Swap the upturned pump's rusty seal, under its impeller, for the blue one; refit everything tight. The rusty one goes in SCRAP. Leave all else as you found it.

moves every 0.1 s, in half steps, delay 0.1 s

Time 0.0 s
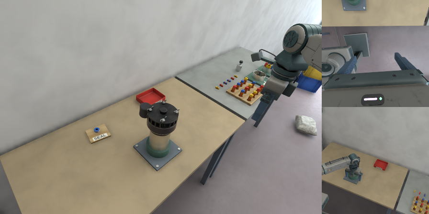C541 R592593363501600500567499575110e598542276

hold
R500496500
R500484500e500484500
R500470500e500468500
R500456500e500456500
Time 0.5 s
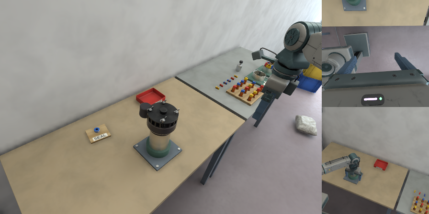C541 R592589363501600500566499575110e598539276

R500446500e498454502
R500444500e498454502
R500452500e500456500
R500458500e500456500
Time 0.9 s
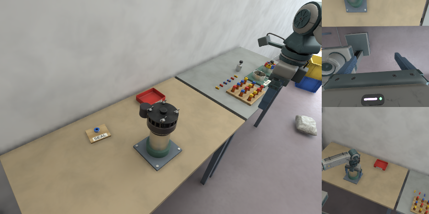C541 R592579363501600500566499575110e598530276

R500456500e500456500
R498456500e500456500
R500458500e500456500
R500458500e500456500
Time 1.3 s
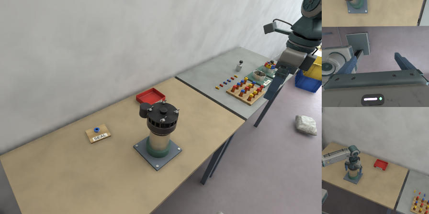C541 R592569363501600500566499575110e598521276

R500458500e500456500
R500462500e502456500
R500476500e502464498
hold
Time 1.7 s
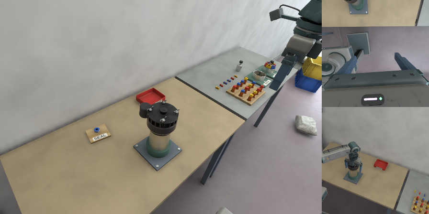C541 R592563363501600500566499575110e598513276

hold
hold
hold
hold
B503500500
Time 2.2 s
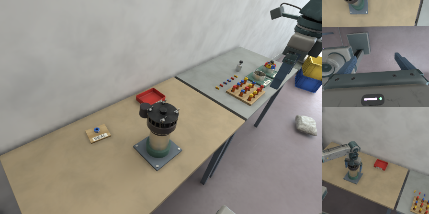C541 R592563363501600500566499575110e598512276

B513500500
B529500500
B545500500
B555500500
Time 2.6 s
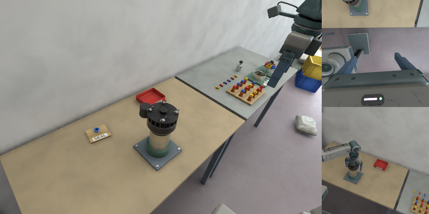C541 R587563368500600501567499575110e591512282

B557500500
B552500500
B541500500
B525500500
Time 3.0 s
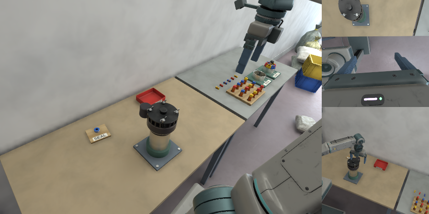C541 R570563383501600500566499575110e575512296

hold
hold
hold
hold
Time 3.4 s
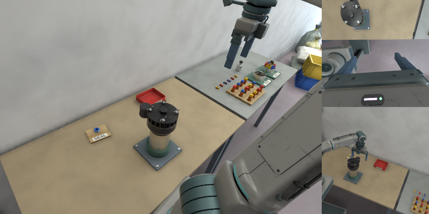C541 R567563385501600500567499575110e573512298

hold
hold
hold
hold
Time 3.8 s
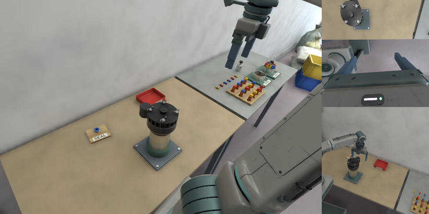C541 R567563385501600500566499575110e573512298

hold
hold
R496496499502502500500
R492492498504506499500
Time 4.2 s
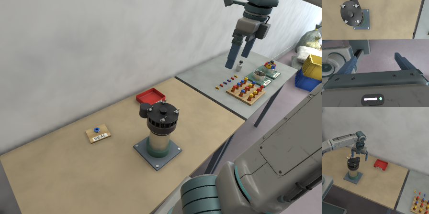C541 R567563385500600501567499574110e573512298

R489488496506510499500
R483486494506512499500
R479486494508516500500
R473486493509518498500
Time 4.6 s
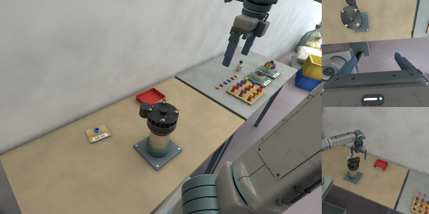C541 R564560384501600505573495568110e569510294

R469484494511522498500
R464486495511524498500
R462492498510526500500e460486478
R457496500510528500500e451486480
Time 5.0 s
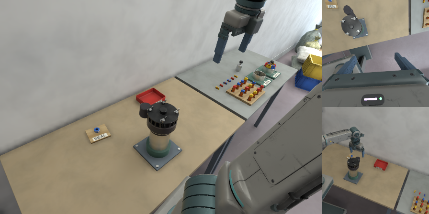C541 R557557383504599512583490555110e562508289

R451504500508530500500e446486485
R450512504508530500500e445488491
R452522507506532499500e444488497
R453532511504534501500e442490505
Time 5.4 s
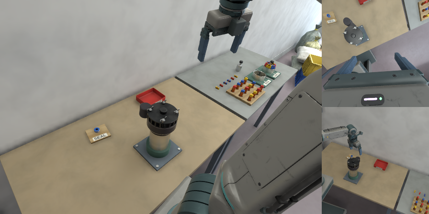C541 R547560384508598517593486535110e551505287

R453542511502534502500e445492511
R456552514502534502500e447494518
R460560514499536504500e453496523
R465568513499536506500e457498530
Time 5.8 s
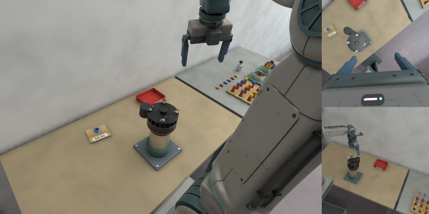C541 R538570387511598516599488511110e540504290

R469572512496536507500e462502535
R476574509494534507500
R478574508494534507500
R480572506494532507500
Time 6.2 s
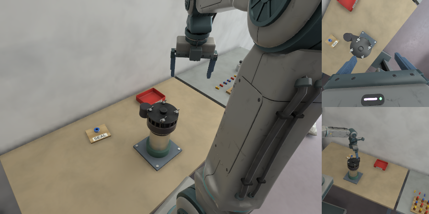C541 R533585389509599510599492487110e533504298

R485568503494532509500e490504539
R488564500494530509500e498504538
R490562498494530509500e503506537
R490556498494526509500e502508533
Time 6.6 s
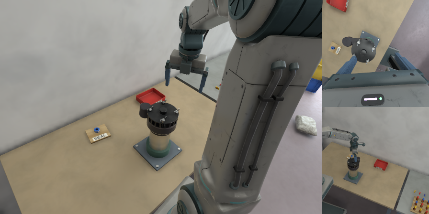C541 R530598389505600504594497466110e532505306

R492542498494520507500e503506527
R495534497495516505500e504504521
R496526497497514504500
R496518497497510504500
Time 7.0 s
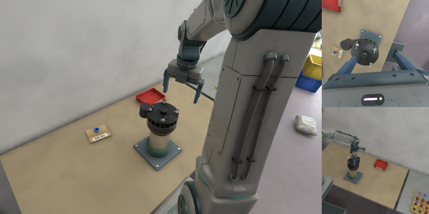C541 R529606389501600501589499455110e532506310

R498510498
hold
hold
hold
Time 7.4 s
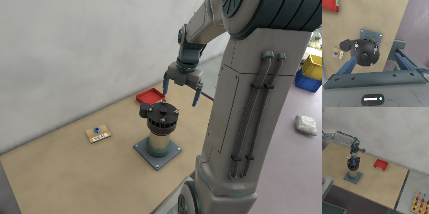C541 R528607389500600500588500453110e532506311

R500500500500500500460
R500500500500500500460
R500500500500500500460
R500498500500500500468
hold
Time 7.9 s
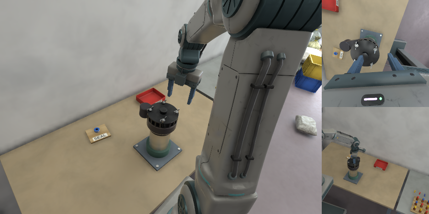C541 R528607389500600500588500453042e532506311

R500500500
R500508500
R500538500
R500568500500502500500
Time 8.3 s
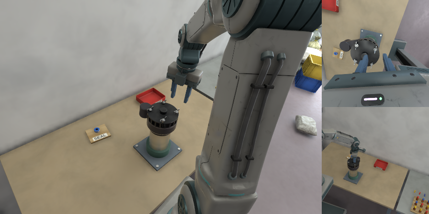C541 R528608389500600500588500453042e532507313

R500574500
R500562500
R500544498
R500530500
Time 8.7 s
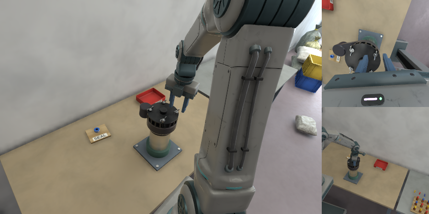C541 R528623389500600500588500452042e531509320

R500514500
R500504500
hold
hold
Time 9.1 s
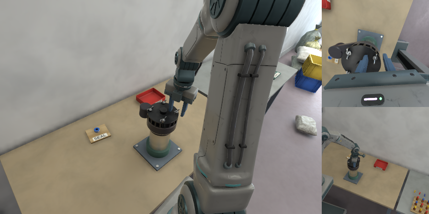C541 R528624389500600500588500452042e531509321

R500500500500500500460
R500500500500500500460
R500500500500500500466
hold
R500500500500488500500
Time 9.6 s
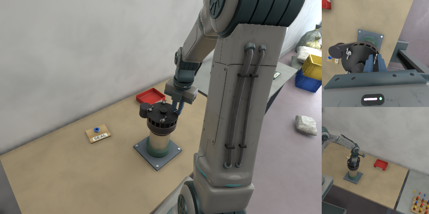C541 R528624389500600500588500452012e531510321

R500500500500446500500
R500500500502400500500
R500500500502376500500
R500500500500384500529
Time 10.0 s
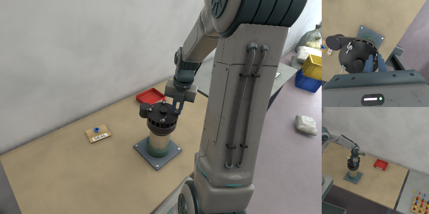C541 R528624389500600500600500496012e533509321

R500500500500426500500
hold
hold
R503498496
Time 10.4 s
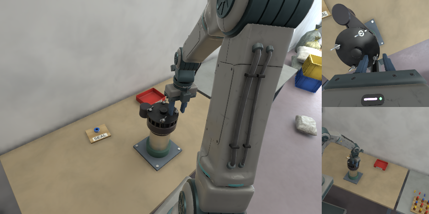C541 R528625389500600500592500539041e534509321

R515490489
R530484484
R546488485
R551496498
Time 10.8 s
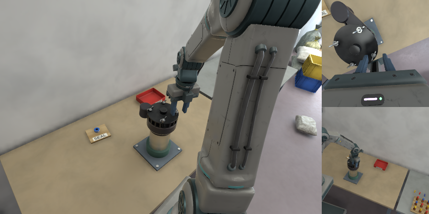C541 R532622386500600501592500539041e535508317

R539500528e518508522
R518500553
R486500560
R460500547
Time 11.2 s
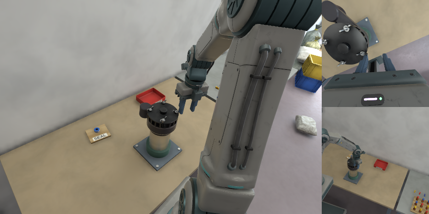C541 R538622392500600500592500539041e537510323

R449500512
R458500477
R484498450
R510498439
